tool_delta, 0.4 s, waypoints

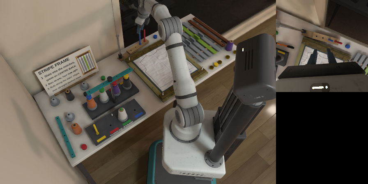R -22 1001 1198, -17 98 8, 46 1 89, 32. Base. Camera 1998, -3 82 57, 100 4 0

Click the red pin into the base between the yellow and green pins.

R508590544500503495500 B500500500
